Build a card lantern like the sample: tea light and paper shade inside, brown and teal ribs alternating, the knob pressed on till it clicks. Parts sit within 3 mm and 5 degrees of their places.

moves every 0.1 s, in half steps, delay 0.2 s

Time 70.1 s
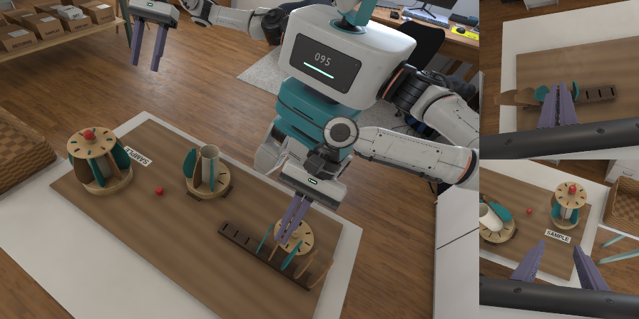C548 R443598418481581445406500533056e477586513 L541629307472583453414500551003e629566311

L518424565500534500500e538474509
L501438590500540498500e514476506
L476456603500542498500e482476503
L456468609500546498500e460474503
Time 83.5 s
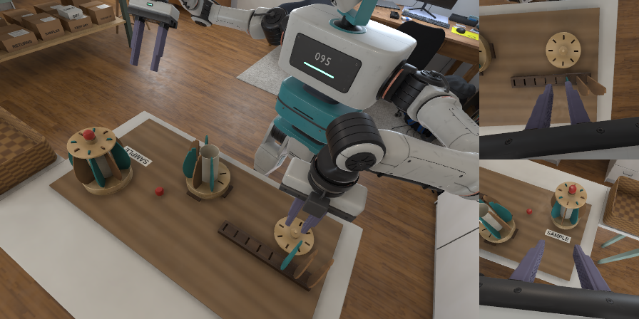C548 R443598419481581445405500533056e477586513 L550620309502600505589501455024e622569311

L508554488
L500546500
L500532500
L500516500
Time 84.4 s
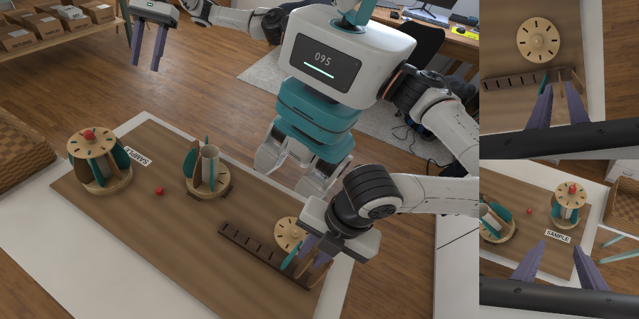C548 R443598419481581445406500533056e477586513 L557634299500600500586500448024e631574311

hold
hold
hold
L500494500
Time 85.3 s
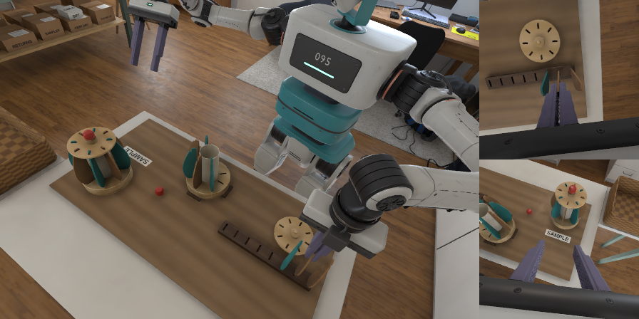C548 R443598418481581445406500533056e477586513 L557627300500600500586500450003e630572311

L491456592500416500500e486472504
L477476597502410498500e470470505
L461490595502406500500
L449498586502406500500
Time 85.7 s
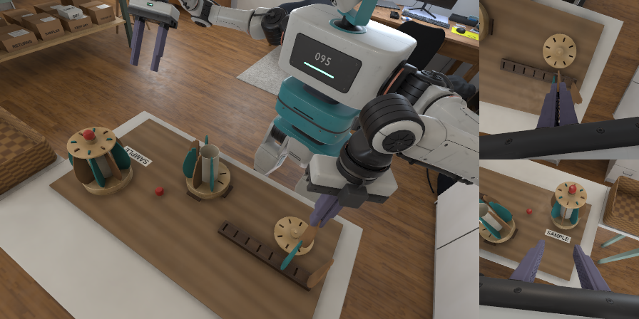C548 R443598418481581445406500533056e477586513 L556613314499600499600501498003e629565311

L445502580502406502500
L441506574502404502500
L440508572500406502500
L438508568500406500500
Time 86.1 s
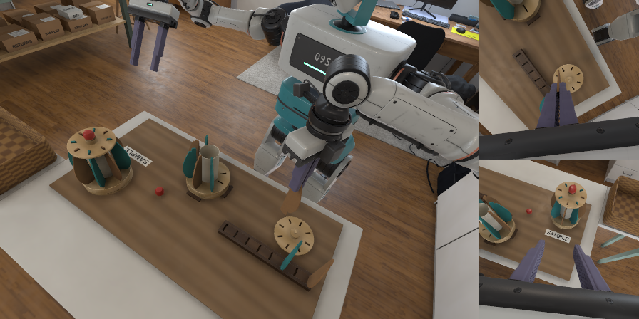C548 R443598419481581445406500533056e477587513 L546612334500600499577500564003e617561313

L436508568500406502500e429476530
L434510568500406502500e429476536
L432512568500406502500
L428512570500406502500
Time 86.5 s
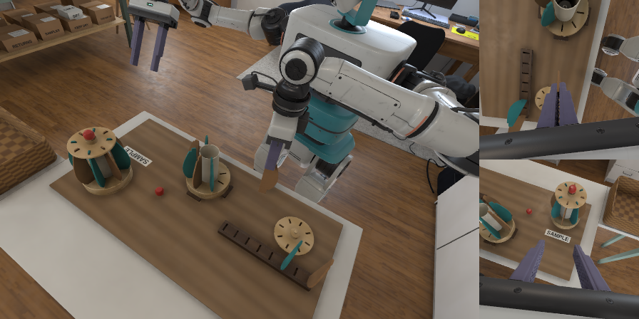C548 R443598418481581445406500533056e477586513 L533614349501600500517500599003e600556319

L424514571500406502500
L421516573500412502500
L424518571500422502500
L436522558500442502500
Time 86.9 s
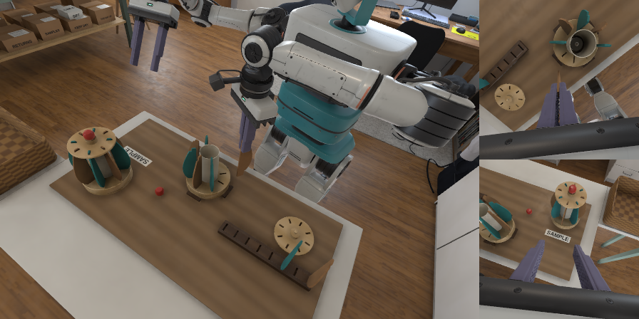C548 R443598418481581445406500533056e477586513 L517617365501600500448501585003e583553330

L450524544500462502500
L473524523500482502500
L492526506
L500522500
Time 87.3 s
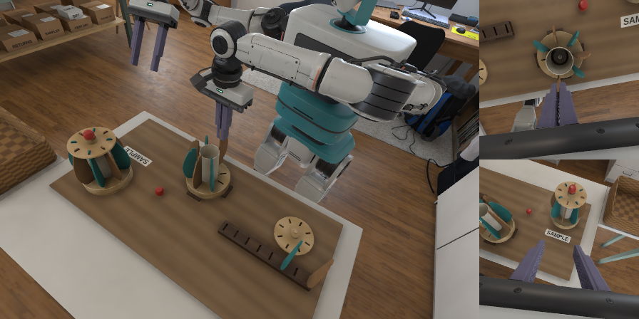C548 R443598419481581445406500533056e477586513 L503621378501600500415501553003e569554344

L502516500
L500512500
L500512498
L500510498
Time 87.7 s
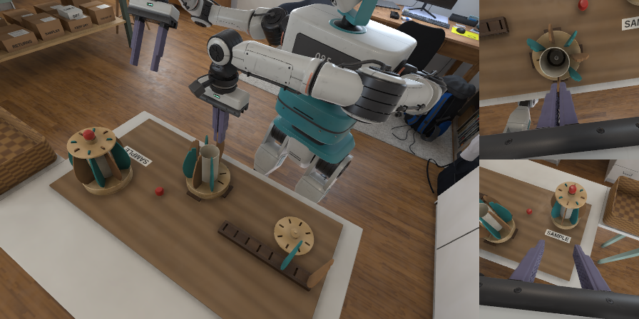C548 R443598418481581445405500533056e477586513 L502626379500600500414500552003e568556344

L500510500
L500506500
hold
hold
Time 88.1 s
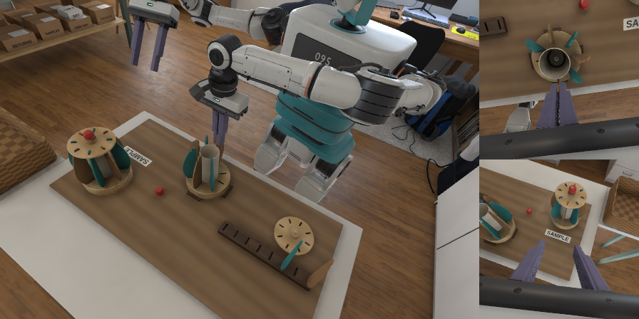C548 R443598418481581445406500533056e477586513 L502628379500600500414500552003e568557344

L500508500
L500516500
L500516500
L500512500
L500508500
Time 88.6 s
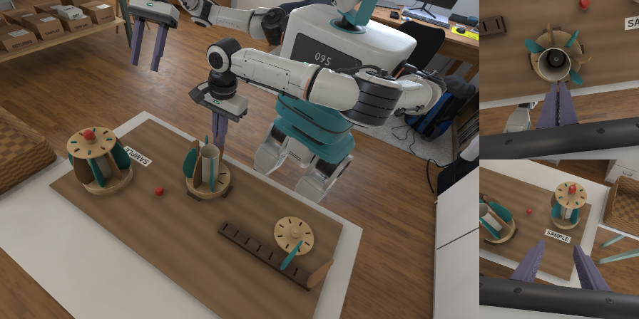C548 R443598419481581445406500533056e477586513 L502630379500600500415500552003e568558344

L500504500500500500512
L500502500
hold
hold
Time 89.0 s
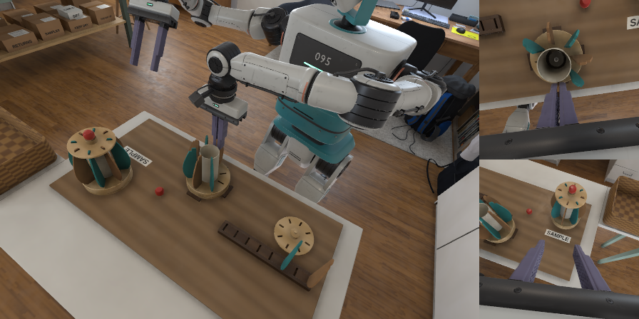C548 R443598418481581445406500533056e477586513 L502632379500600500414500552003e568559344

L500494500
L500464500
L502434496500504500500
L515424478500528500500
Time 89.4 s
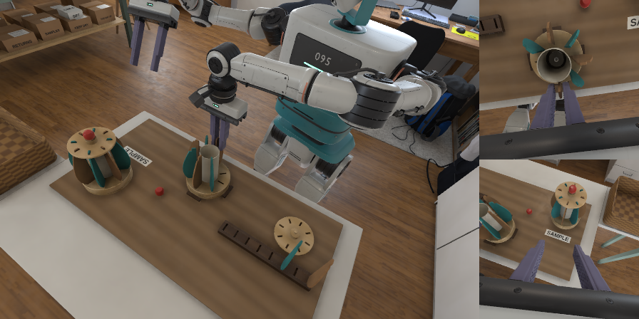C548 R443598418481581445405500533056e477586513 L502632379500600500415500552015e568559344

L527430457500556500509
L542444433500580500500
L553460418500594498500
L555472414500598498500
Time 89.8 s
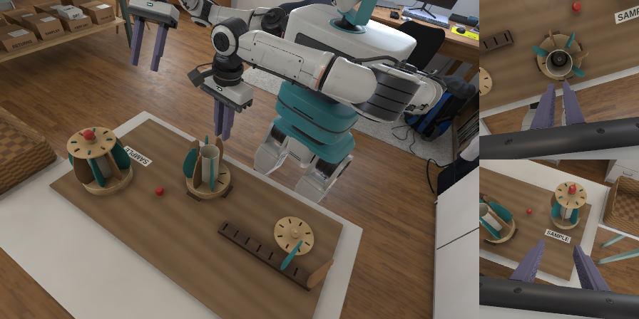C548 R443598419481581445405500533056e477586513 L505617374500600500428500569015e572553341

L553480418500600498500
L551486422500602498500
L551490424500600498500
L551496424500600500500
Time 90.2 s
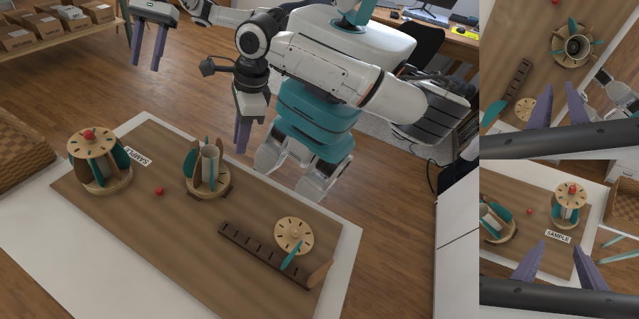C548 R443598418481581445405500533056e477586513 L516610356500600500493500600024e585553328

L549502424500600500500
L549506424500600498500e557516472
L549510422500602498500e555516476
L553516420498602498500e555520478
